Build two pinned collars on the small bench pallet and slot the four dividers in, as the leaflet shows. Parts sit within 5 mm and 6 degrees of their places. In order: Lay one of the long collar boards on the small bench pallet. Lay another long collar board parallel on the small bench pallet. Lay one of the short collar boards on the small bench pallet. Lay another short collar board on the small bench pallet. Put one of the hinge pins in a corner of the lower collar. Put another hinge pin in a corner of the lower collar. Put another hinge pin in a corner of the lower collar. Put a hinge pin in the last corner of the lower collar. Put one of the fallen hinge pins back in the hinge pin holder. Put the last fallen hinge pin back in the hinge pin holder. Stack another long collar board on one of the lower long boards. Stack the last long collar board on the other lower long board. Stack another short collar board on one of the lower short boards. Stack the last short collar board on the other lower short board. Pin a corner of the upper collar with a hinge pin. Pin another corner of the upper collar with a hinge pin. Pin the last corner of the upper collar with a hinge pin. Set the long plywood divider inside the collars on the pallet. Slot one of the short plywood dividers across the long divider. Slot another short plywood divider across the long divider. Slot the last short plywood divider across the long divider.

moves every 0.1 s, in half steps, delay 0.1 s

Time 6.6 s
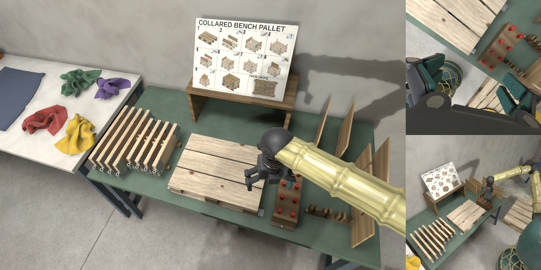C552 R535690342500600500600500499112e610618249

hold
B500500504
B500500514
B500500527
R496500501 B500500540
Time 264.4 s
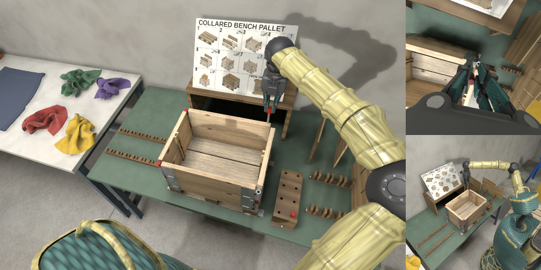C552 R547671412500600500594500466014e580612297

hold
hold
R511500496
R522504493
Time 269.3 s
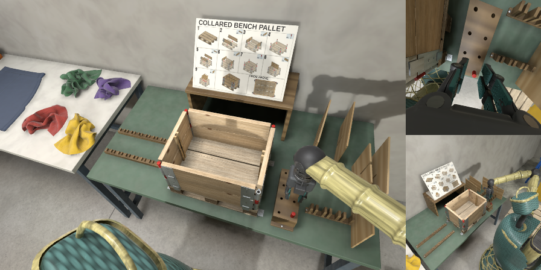C552 R562719340500600500594500466032e616635235

R501530476
R501518488500502500500
R499510494
hold
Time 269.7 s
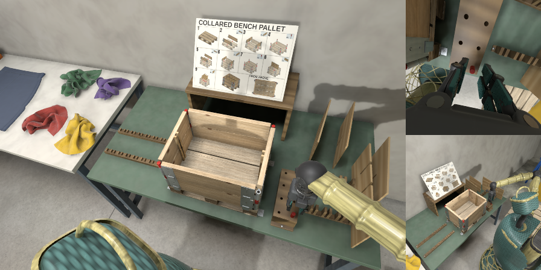C552 R563725335500600500594500465032e617639232

R500500502
hold
R498500502
hold
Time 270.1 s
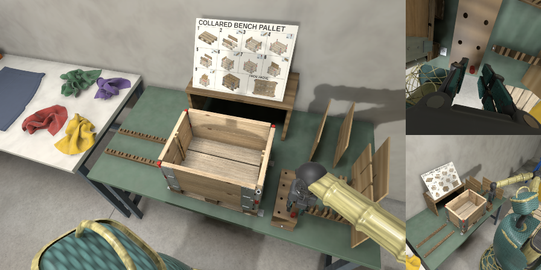C552 R563726335500600500594500465032e617638232

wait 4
R498498502
hold
hold
hold
R500510500500500500496
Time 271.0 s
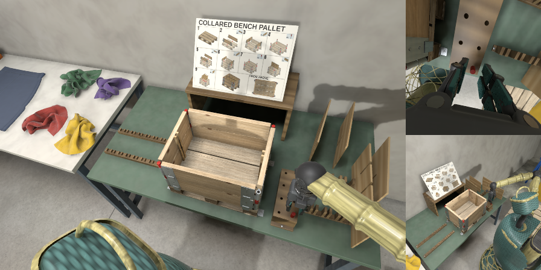C552 R563725336500600500594500465032e617638233

R500520500
R502532500498498500500
R502540500
R500538500e506514512
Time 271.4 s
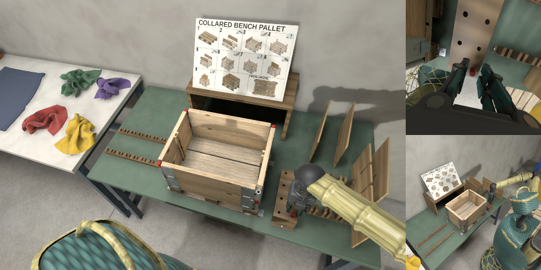C552 R563731336500600500594500466028e618639235

R500528500e507516506
R500516500
R500510500
hold
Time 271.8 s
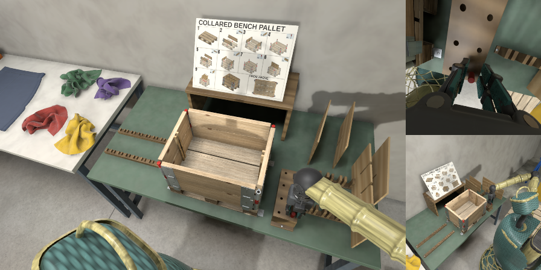C552 R563736336500600500594500466028e619641236

R498500500
R498498500500500500482
hold
hold
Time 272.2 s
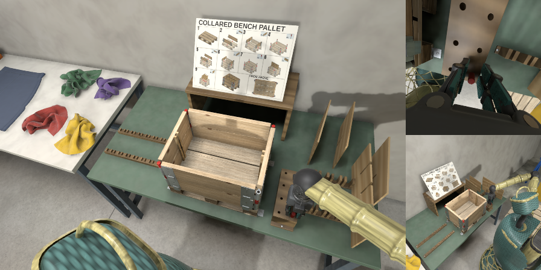C552 R563737336500600500594500466018e619641236

hold
hold
R500500502500500500496
R500500502500500500505
hold
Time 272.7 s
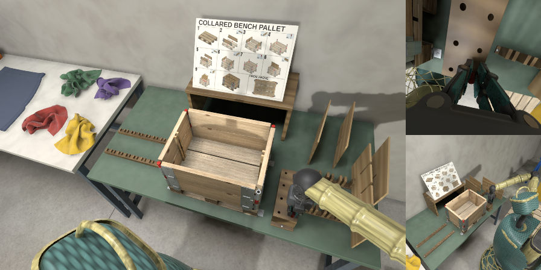C552 R563737336500600500594500466014e619641236

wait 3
R498488500
R498470500
R500444500
R500422500e491482477
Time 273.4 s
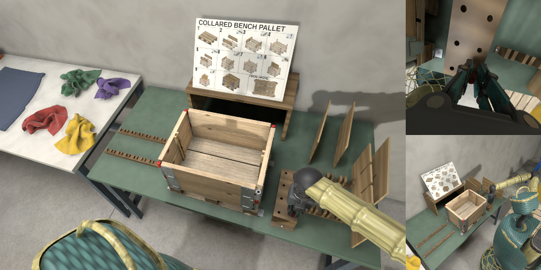C552 R563732336500600500594500466014e618639234

R495404503e489476477
R489396504e485468484
R474396508e480456498
R460398512500500500500e474448508
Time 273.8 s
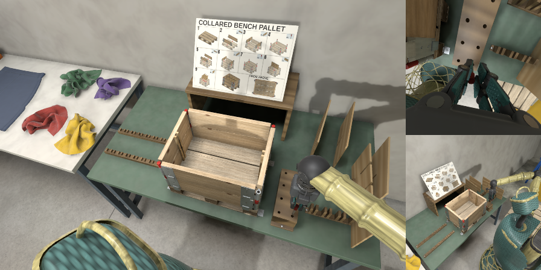C552 R562712336500600500594500466014e615633231

R452404512e470444514
R448406513e467444517
R447408515e465444519
R447408515e463446518
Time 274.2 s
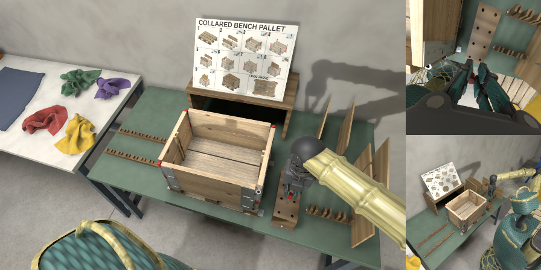C552 R550688339500600500594500466014e607620234

R449412515e465450519
R452422514e467456519
R460440512e474464515
R469458509e479474512
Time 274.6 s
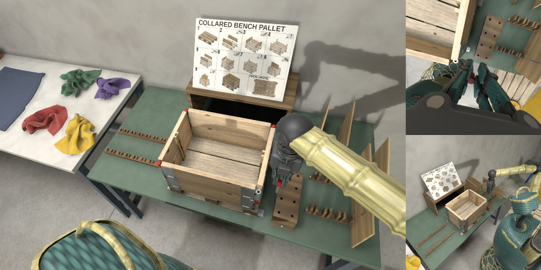C552 R541673341500600500594500466014e600611238

R469478509e482480514
R463494510e483480521
R447500515e477474530
R437502517e471470537
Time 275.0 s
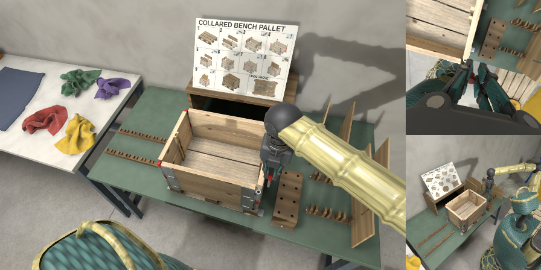C552 R533669344500600500594500466014e596605243

R446504514e475476531
R461508510e485486523
R481508504
R491508502
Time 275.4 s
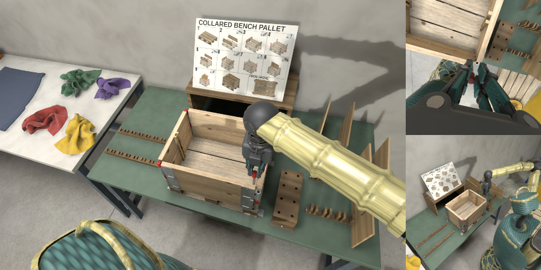C552 R523670346500600500594500466014e591602248

hold
hold
hold
R513502497
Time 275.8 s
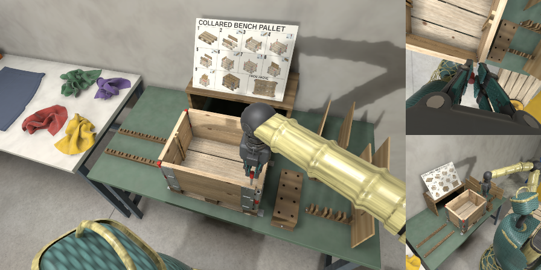C552 R522671346500600500594500466014e591602248

R524506493
R531516491
R528526492
R517534496e519520498
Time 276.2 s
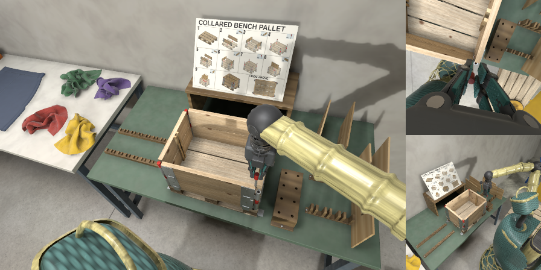C552 R528673345499600500594501466014e595605245

R504536499
R498532500
R498524500500502500500
R500522498
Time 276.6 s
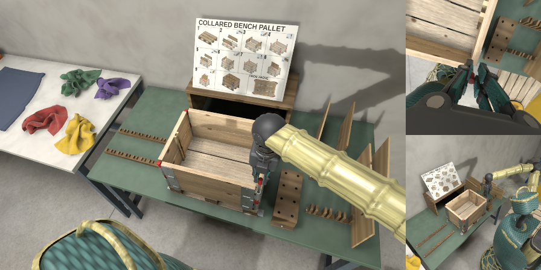C552 R529681345500600500594500466014e597607246

R500522498
R500526500
R498530502
R498530502e508512512
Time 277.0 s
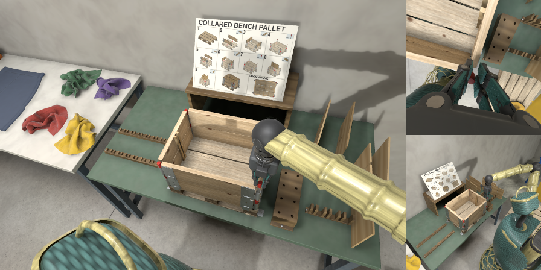C552 R529686344500600500594500465014e597608248

R500524500
R500518500
R498510500
R498504500
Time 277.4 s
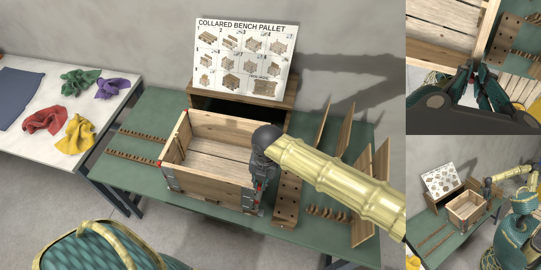C552 R529691345499600500594501465014e598609249

hold
R500500500
hold
R500500502500500500511
hold
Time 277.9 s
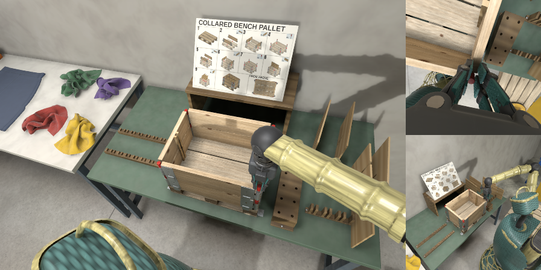C552 R529691345500600500594500465016e598609249

hold
hold
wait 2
R498486500
R498470500500498500500
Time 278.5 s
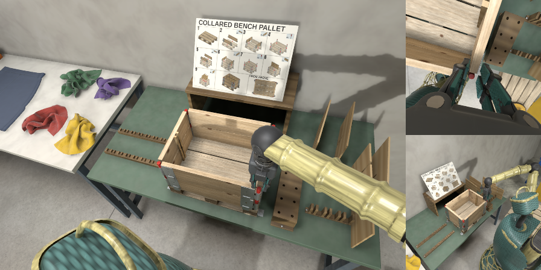C552 R529691345499600500594501465025e598609249

R496448501500496500500
R489436504500492500509e489486493
R474448508500482500500e487488511
R456474513498470500500e487490532
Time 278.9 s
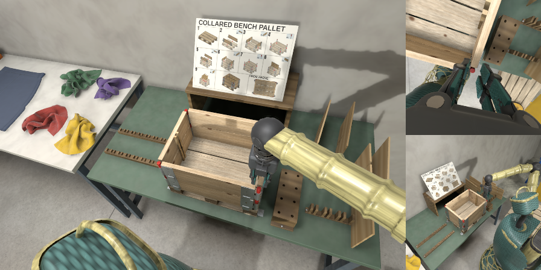C552 R528680345499600500595501470034e596606248

R436494520500454500500e481490555
R421502525500442500500e478490571
R406508528500432500500e472494586
R394510532500424502500e466498597
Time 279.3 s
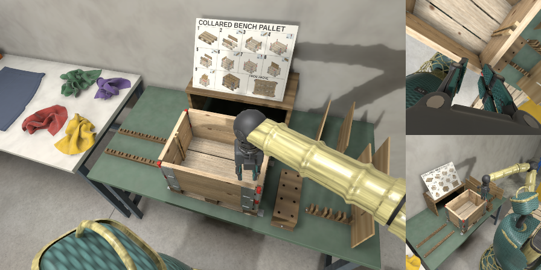C552 R510679350500600500599500513034e591604263

R390510535500422502500e463502602
R390510535502420502500e458506605
R390510533502420502500e456510603
R394510532502424502500e453514600
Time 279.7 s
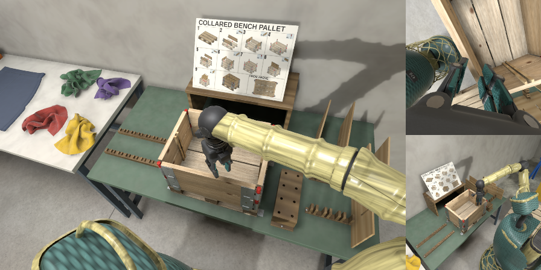C552 R490681356500600499580500560034e581605285

R405508530502432502500e455516590
R414508526502442500500e455516580
R423506522502458500500e454512568
R432506520500472502500
